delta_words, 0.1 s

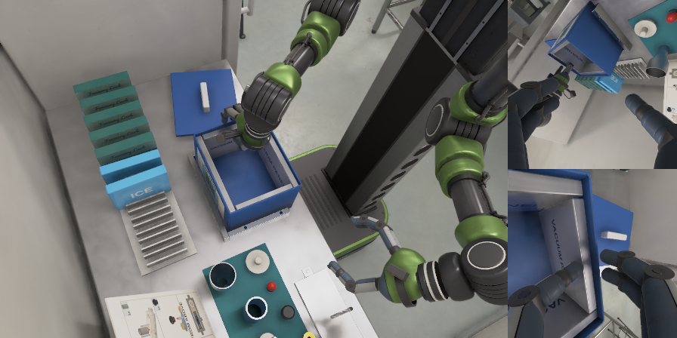R 18 820 528, -37 75 55, -30 -66 69, 19, tips 0 -19 146, 12 17 147, -12 17 146. L 237 700 202, -58 56 59, -47 36 -80, 74, tips 0 46 146, 12 -45 147, -12 -45 147. Base. Camera 1823, 8 89 45, 100 -9 0

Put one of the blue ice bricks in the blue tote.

R left 1 up 6 near 1 close 1t500500500i500500500m500500500 L right 0 open 1t500500500i500500500m500500500 B500500500
